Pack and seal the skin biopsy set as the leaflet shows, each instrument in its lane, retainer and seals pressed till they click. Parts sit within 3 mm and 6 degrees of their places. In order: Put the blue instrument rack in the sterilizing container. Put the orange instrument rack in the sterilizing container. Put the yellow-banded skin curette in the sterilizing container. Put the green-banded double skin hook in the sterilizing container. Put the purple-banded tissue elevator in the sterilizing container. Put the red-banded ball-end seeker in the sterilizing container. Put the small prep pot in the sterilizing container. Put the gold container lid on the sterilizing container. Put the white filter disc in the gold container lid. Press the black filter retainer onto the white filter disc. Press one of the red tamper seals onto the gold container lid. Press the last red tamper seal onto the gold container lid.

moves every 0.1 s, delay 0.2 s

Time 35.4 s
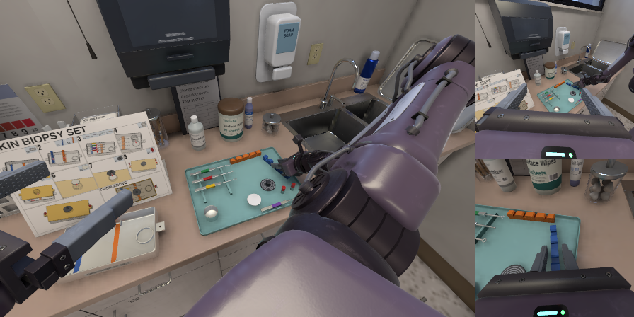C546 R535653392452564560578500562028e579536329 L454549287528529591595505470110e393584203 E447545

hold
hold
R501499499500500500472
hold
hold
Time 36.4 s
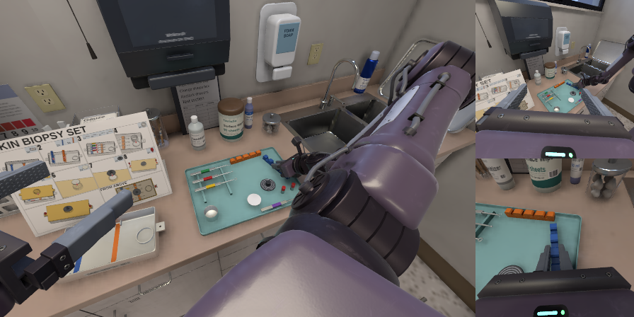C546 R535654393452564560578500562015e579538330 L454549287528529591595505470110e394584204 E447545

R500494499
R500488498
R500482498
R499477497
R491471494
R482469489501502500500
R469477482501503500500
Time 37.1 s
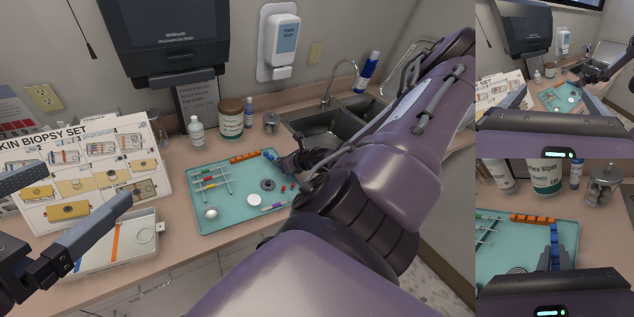C546 R534646392452564560578500562015e580529325 L454549287528529591595505470110e393584203 E447545

R458487476500502500500e503497495
R454493474500502500500
R454495474500503500500
R454497474500503500500
R454498474500503501500
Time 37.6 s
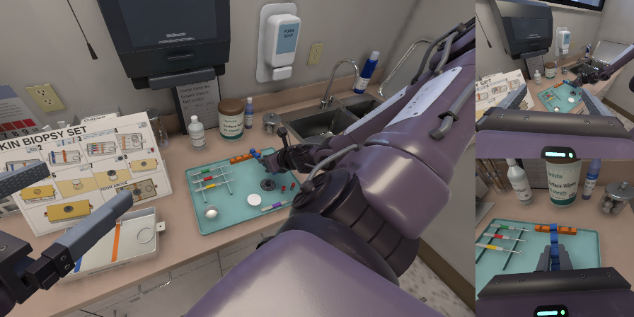C546 R514637381455564562581500558015e581527324 L454549287528529591595505470110e394584204 E447545

R454499473500503501500
R454499473500503500500
R454499473500503500500
R454499473500503500500
R454499474500504500500
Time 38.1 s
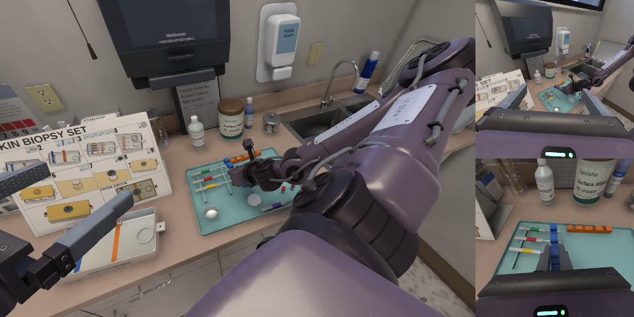C546 R489637367459564565585500553015e578543333 L454549287528529591595505470110e394584204 E447545

R455500474500504500500
R460499477500503500500
R466499480500502500500
R468499480500502500500
R469500480500503499500
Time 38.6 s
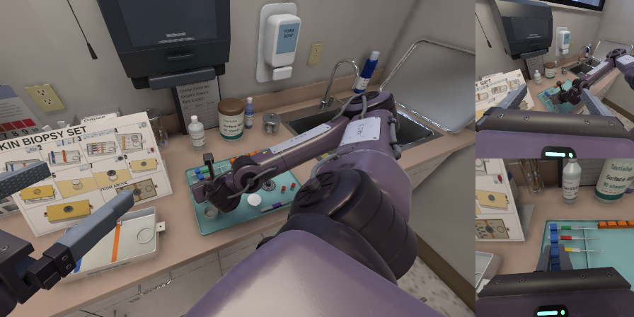C546 R465636354463564567588501548015e561571343 L454549287528529591595505470110e394584204 E447545

R470501482500504499500
R467501480500503499500
R459498475501503500500e454541478 L501499498
R455498473501503500500
R453498473500503500500
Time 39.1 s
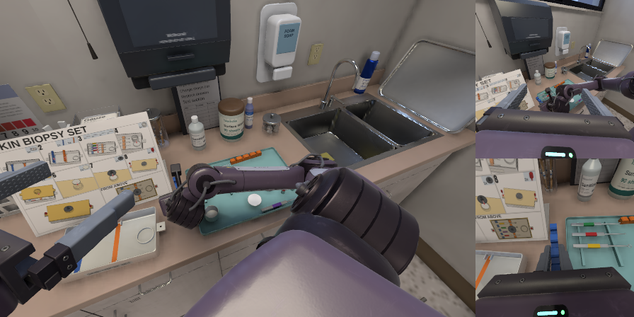C546 R446637344467565569590500543015e541609329 L454549287528529591595505470110e394584204 E447545

R453498473500503501500
R454499473500503501500
R455499473500502501500
R455499473500502500500
R456499474500503500500
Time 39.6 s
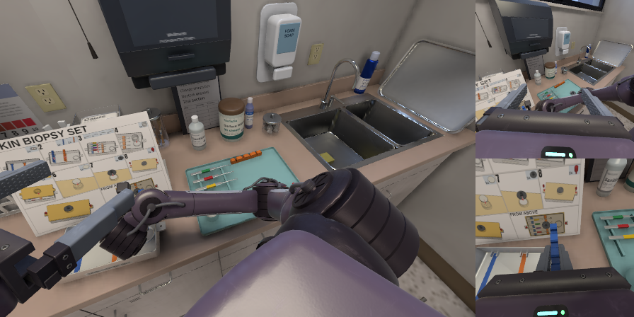C546 R421636329472564571593500537015e511614321 L454549287528529592595505470110e394583204 E447545

R456500474500503501500
R458500476500502501500
R462500478
R467501481499501501500
R472503484499502501500
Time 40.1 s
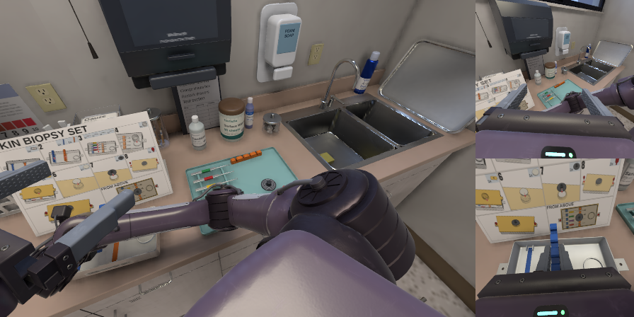C546 R397637316476564573595500532015e486606312 L454549287528529592595505470110e395583204 E447545

R477505487
R483507490
R490509494500501500500
R497509497
R501507499
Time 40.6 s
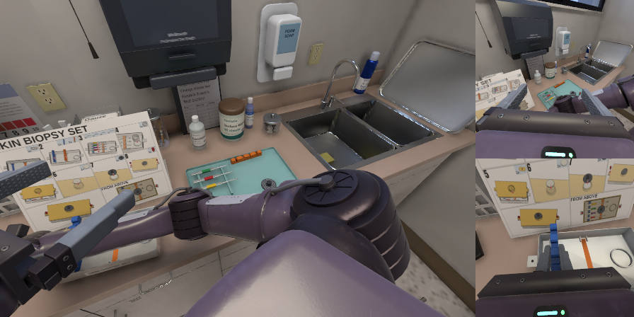C546 R383639308477564574595500530015e474598304 L454549287528529592595505470110e395583205 E447545

hold
hold
hold
hold
hold
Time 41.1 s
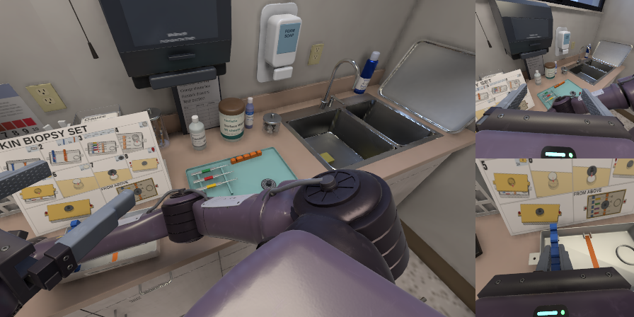C546 R382642308478564574596500529015e473598304 L454549287528529592595505470110e395583205 E447545

hold
R502499501
R503499502
hold
R502499500
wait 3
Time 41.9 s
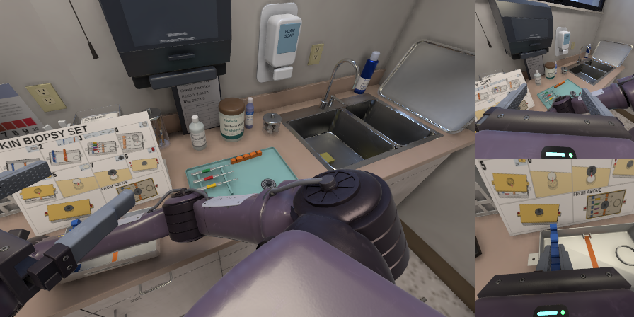C546 R383642308478564574596500529015e474598304 L454549287528529592595505470110e395583205 E447545

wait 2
R502500500
R502502500499499500500
R502504500
R502505500
R501505500
R501504500
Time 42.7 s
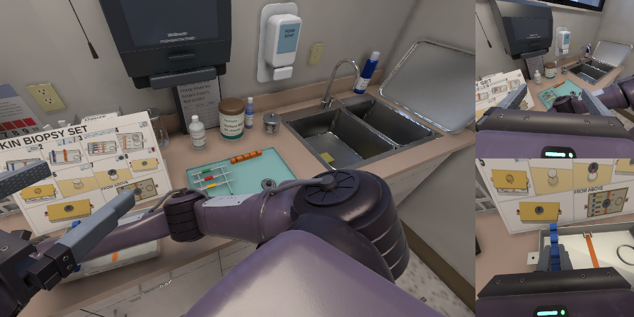C546 R383644308477564573595500530015e474598304 L454549287528529592595505470110e395583204 E447545

R502504500
R502504500500499500500
R502504500
R502504500
R502505500
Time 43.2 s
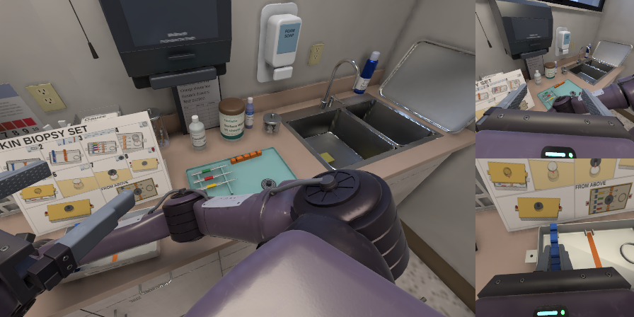C546 R383647308477564573595500531015e474598304 L454549287528529592595505470110e395583205 E447545

R501505500
R501504500
R502504500
R502504500
R502504500
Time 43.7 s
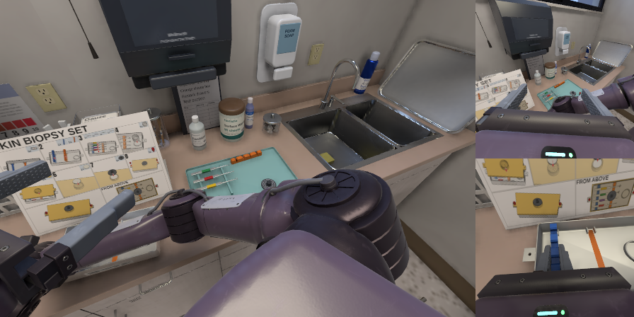C546 R383650308477564573595500531015e474598304 L454549287528529592595505470110e395583205 E447545

R501504500
R501505500
R502505500
R502505500
R502503500
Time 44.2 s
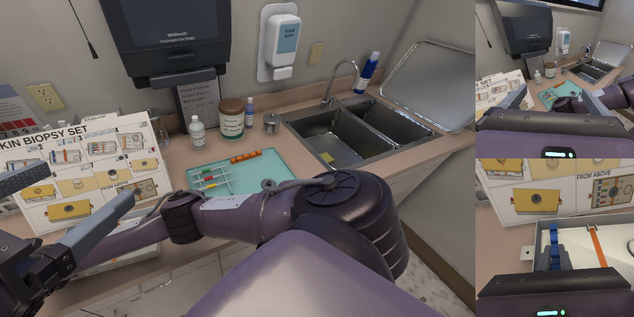C546 R383653308477564573595500531015e473598303 L454549287528529592595505470110e394583205 E447545

R502501500
hold
hold
R502500500500500500513
hold
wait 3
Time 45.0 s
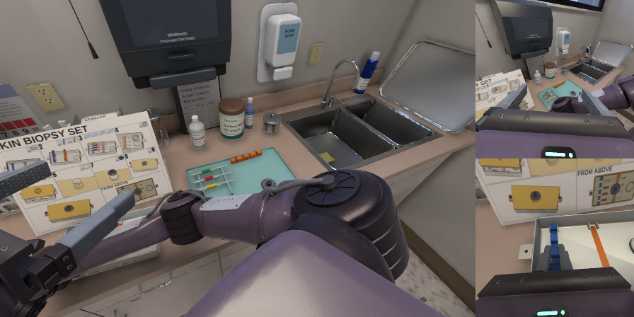C546 R383654308477564573595500531017e473598303 L454549287528529592595505470110e395583205 E447545

hold
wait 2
R501493500
R501486500
R502480500
R504475502
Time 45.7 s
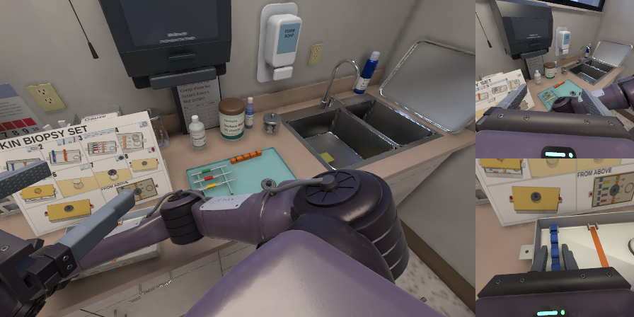C546 R383651308476564573595500531028e473598304 L454549287528529592595505470110e395583205 E447545

R510472507500496500500
R518472514500491500500
R529480524500489500500
R536489530500488500500
R540495532500487500500
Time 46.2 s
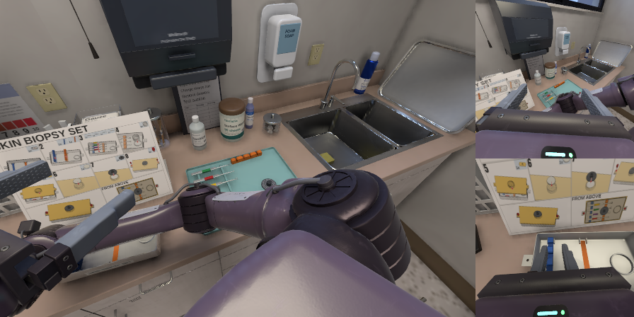C546 R390638314468565570591500541028e484603314 L455549287528529592595505470110e395583205 E447545

R540497532500486500500
R539499532500486500500
R539500531500486500500
R540500531500485499500
R540501531500484499500
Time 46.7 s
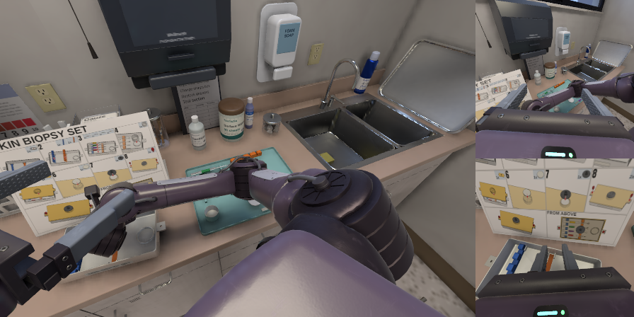C546 R410637331451564559577501564028e511597337 L454549287528529592595505470110e394584204 E447545

R541502530500484499500
R541501530499484500500
R541500530499484500500
R540499529500483501500
R539499529500483501500
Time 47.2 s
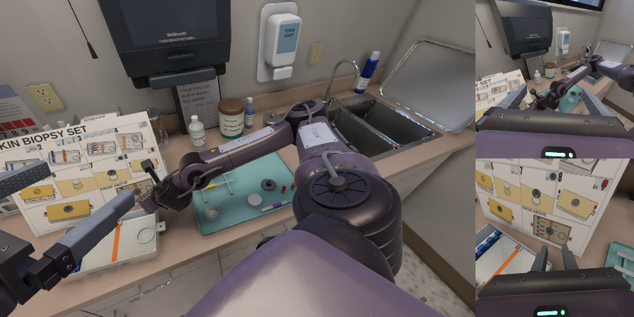C546 R432637348436565542555500583028e547570349 L454549287528529591595505470110e394584204 E447545

R539499529500483500500
R539499529500483500500
R540499528500484500500
R540499528500484500500
R540499528500484500500
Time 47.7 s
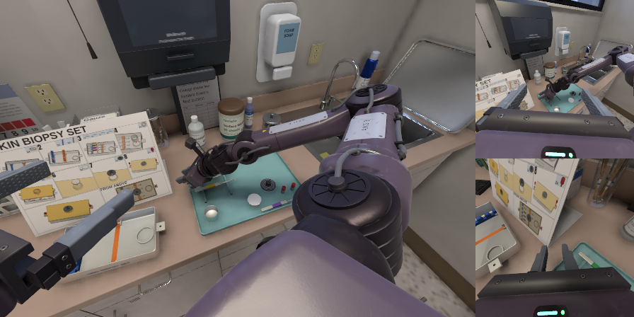C546 R453637365426564520526500597028e571557340 L454549287528529591595505470110e394584204 E447545

R540500528499484500500
R541500528499484500500
R540499528500484501500
R540499528500485500500
R540501527500485500500
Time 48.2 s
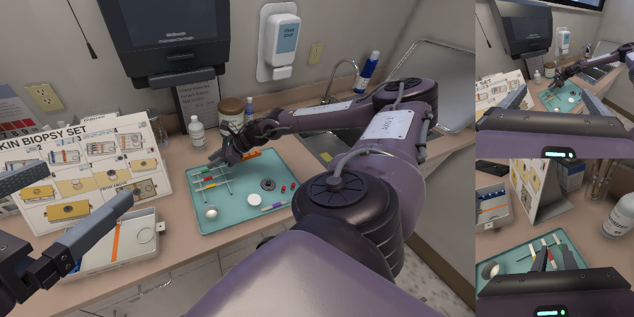C546 R475637382423564497496500600028e576553335 L454549287528529591595505470110e394584204 E447545

R540501527500486500500
R538502526500487500500
R534503523500489499500
R527503517499491500500e464517520
R519503512499493500500
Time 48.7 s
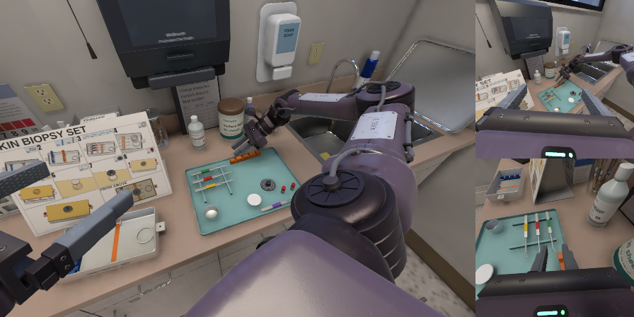C546 R497639398427564478471500596028e568559341 L454549287528529591595505470110e393584203 E447545

R516503511501494500500
R515507509501495499500e461505515
R512509508501495499500e469505510
R507511503500496499500e480507505
R502511498500497500500e490508502
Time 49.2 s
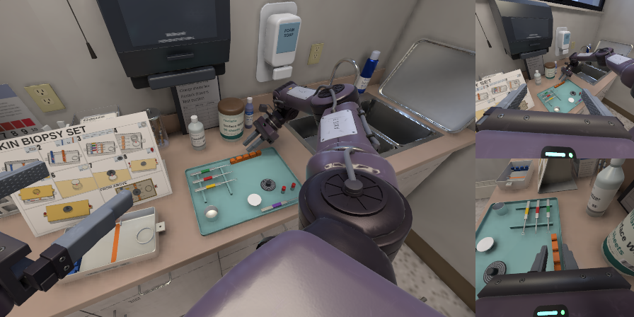C546 R506642405429564470461500592028e549563349 L454549287528529592595505470110e394584203 E447545

R501506497
hold
hold
hold
hold
hold
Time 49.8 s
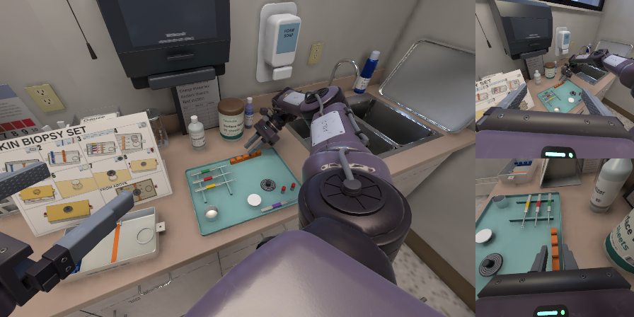C546 R507646405430564468459500591028e548565349 L454549287528529591595505470110e394584203 E447545

R499498497
R498498496
hold
hold
hold
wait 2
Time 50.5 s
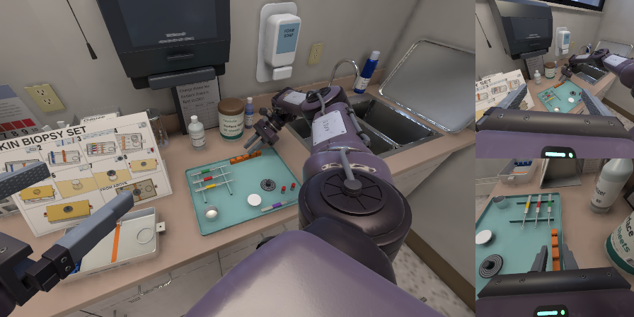C546 R506646404430564468459500591028e548564349 L454549287528529591595505470110e394584203 E447545

R499504497
R497510496
R496512496500500499500e500506499
R496510496e500505499
R497507496
R498505497
hold
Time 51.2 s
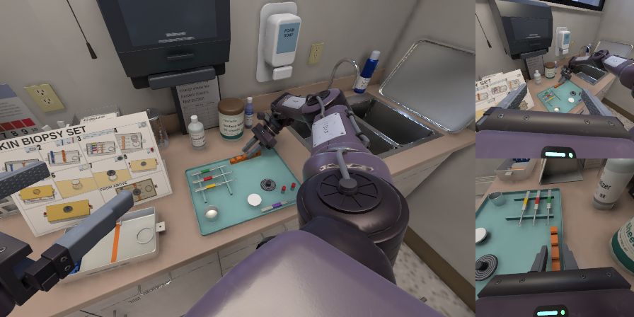C546 R504651403431564468458501591028e548567349 L454549287528529591595505470110e394584203 E447545

hold
hold
R500498498501500500472
hold
hold
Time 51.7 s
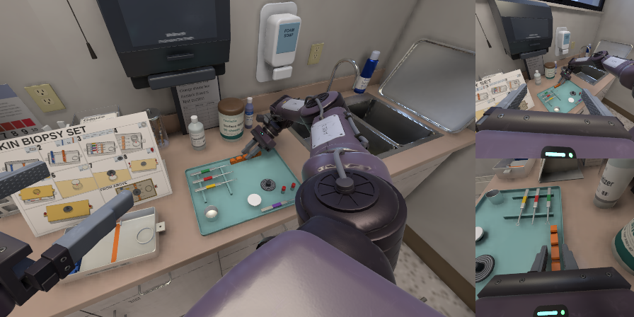C546 R504652403431565468458500591028e549567349 L454549287528529591595505470110e394584203 E447545

hold
hold
hold
hold
hold
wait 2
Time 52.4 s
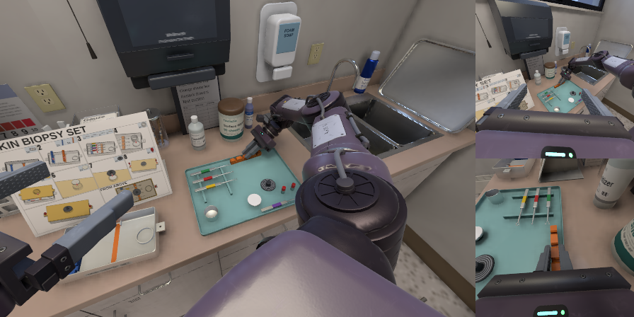C546 R504652403431565468458500591015e549567349 L454549287528529591595505470110e394584203 E447545

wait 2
R500494498
R500488498e505492500
R500482498e508487499
R499477496500501500500e509486498
R493474488500506500500
R486474479499510500500
